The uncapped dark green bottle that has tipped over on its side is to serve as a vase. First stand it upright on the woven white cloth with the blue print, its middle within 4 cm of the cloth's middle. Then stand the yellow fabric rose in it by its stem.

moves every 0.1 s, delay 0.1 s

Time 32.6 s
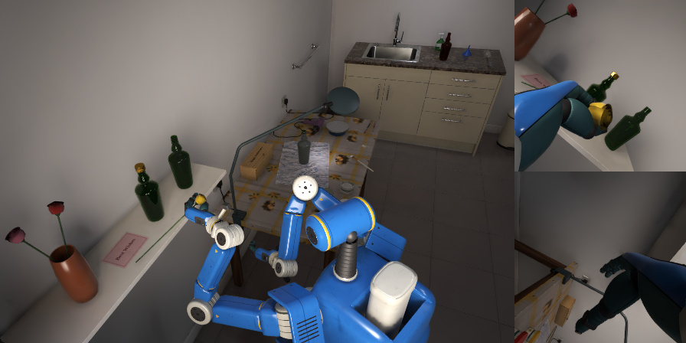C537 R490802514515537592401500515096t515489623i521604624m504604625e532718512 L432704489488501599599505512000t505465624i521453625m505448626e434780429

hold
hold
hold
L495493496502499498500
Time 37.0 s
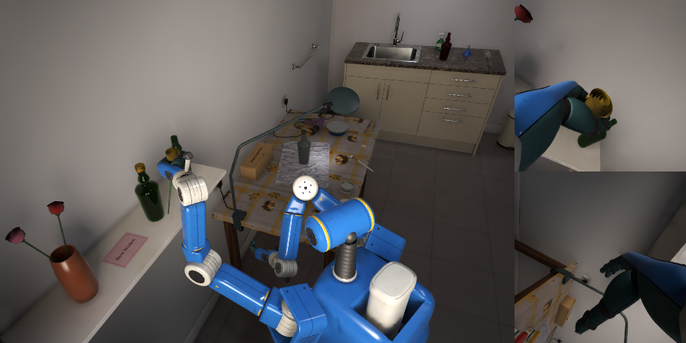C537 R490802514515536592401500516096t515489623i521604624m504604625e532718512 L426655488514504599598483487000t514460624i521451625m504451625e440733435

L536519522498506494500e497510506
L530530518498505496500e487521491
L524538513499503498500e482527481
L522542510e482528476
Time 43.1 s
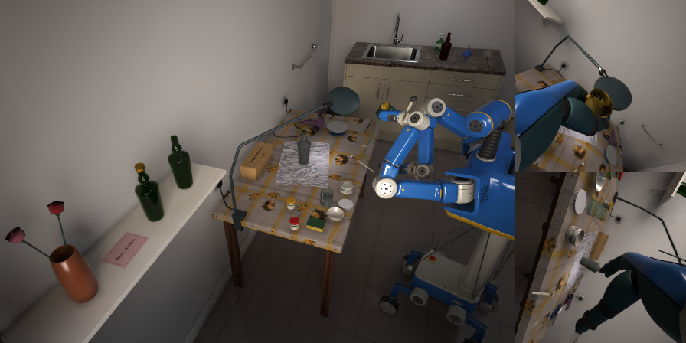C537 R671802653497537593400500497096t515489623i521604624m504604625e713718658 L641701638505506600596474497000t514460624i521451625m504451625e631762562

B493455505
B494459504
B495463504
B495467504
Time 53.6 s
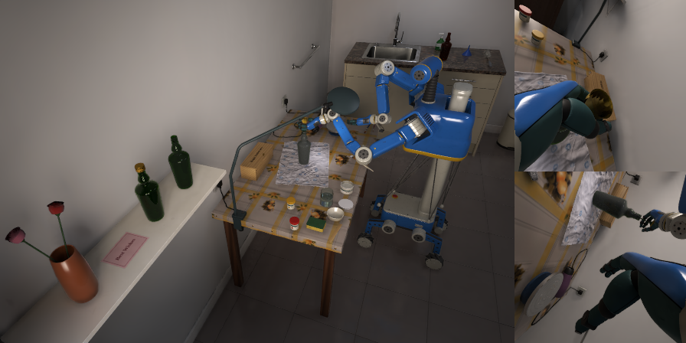C537 R652802787481537591402500479096t515489623i521604624m504604625e693717799 L551780752427518566553455572018t515471625i522438627m504437626e639801679

Li500489498m500487499
hold
hold
hold
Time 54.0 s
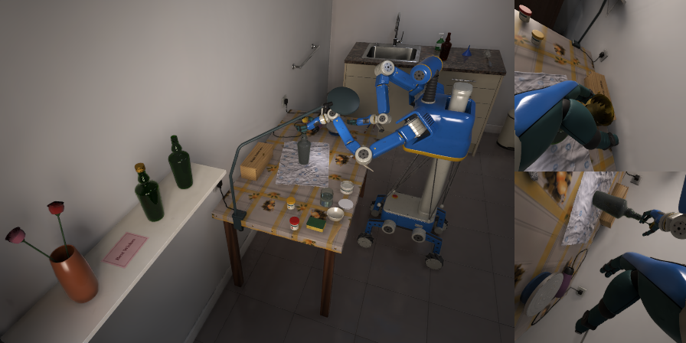C537 R652802787481537591402500479096t515489623i521604624m504604625e693717799 L551780752427518566553455572059t515491624i521416625m504416625e639801679

hold
L504498498
L508498495
L513497490
L519497485
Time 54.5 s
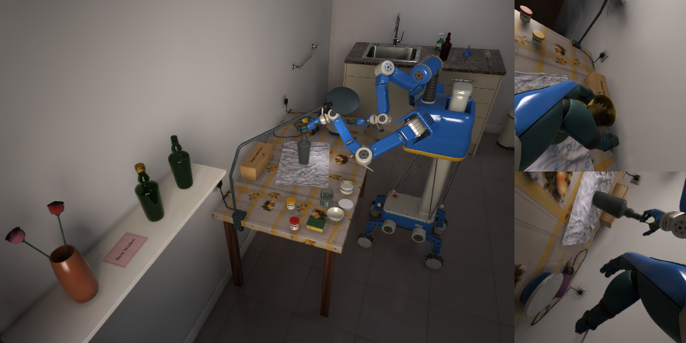C537 R652802787481537591402500479096t515489623i521604624m504604625e693717799 L552780751427518566554455572061t515492624i521415625m504415625e640802678

L524496480e512516487
L528494477e514517486
L530493476e513512481
L529491476e511506478
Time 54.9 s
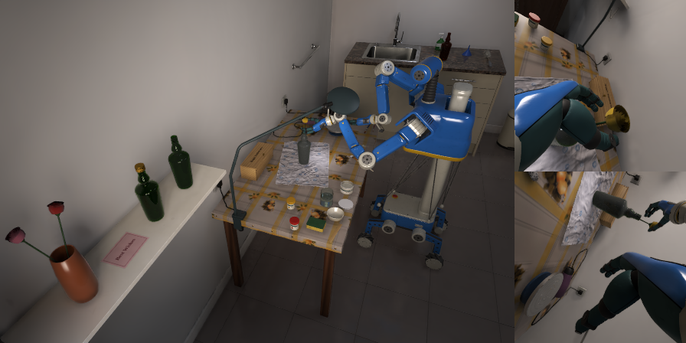C537 R652802787481537591402500479096t515489623i521604624m504604625e693718799 L561779743427518566554455572061t515492624i521415625m504415625e644807672

L526492479e510504480
L522491482e508501483
L518492486
L515492489
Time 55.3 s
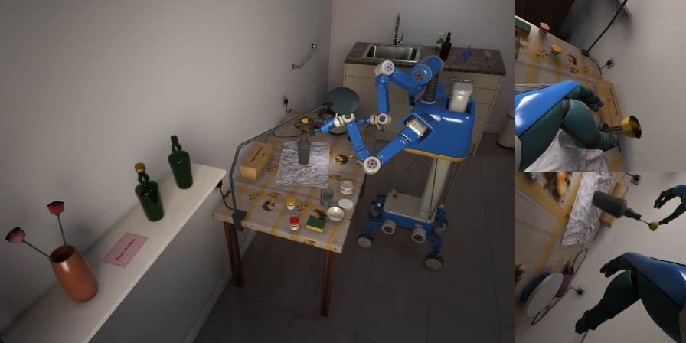C537 R652802787481536591402500479096t515489623i521604624m504604625e693717799 L571776733427518566553455572061t515492624i521415625m504415625e648809664

L511495492
L506496497
hold
L501498501
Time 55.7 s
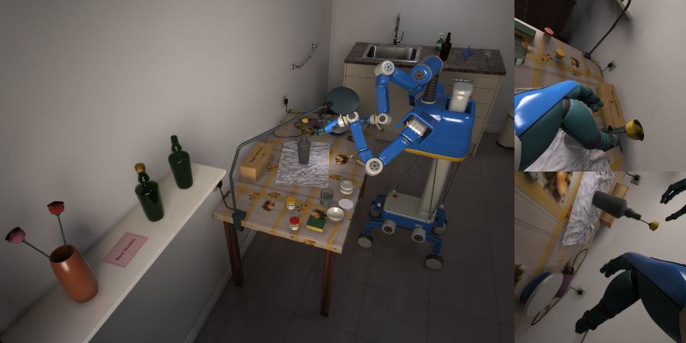C537 R652802787481536591402500479096t515489623i521604624m504604625e693718799 L576774730427518566554455572061t515492624i521415625m504415625e650809661

hold
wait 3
L500498501
hold
hold
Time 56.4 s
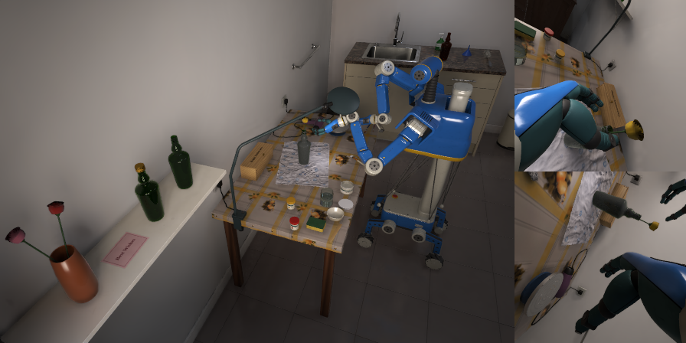C537 R652802787481537591402500479096t515489623i521604624m504604625e693718799 L575774730427518566553455572061t515492624i521415625m504415625e649809661

hold
L502498500
hold
hold
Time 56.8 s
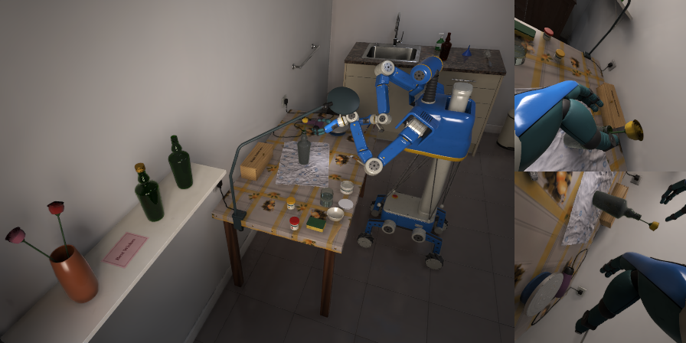C537 R652802787481537591402500479096t515489623i521604624m504604625e693718799 L575774730427518566553455572061t515492624i521415625m504415625e649809661

hold
hold
hold
hold
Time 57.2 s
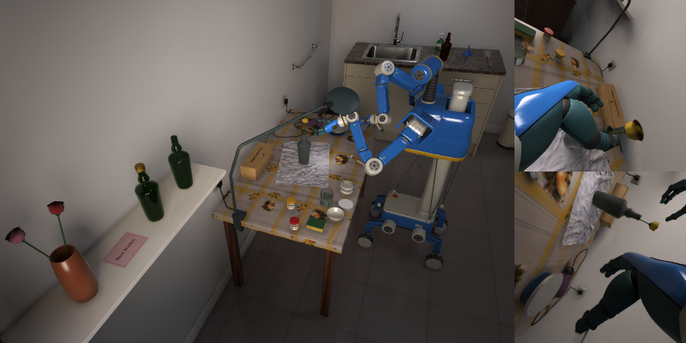C537 R652802787481537591402500479096t515489623i521604624m504604625e693718799 L575774730427518566553455572061t515492624i521415625m504415625e649809661

done
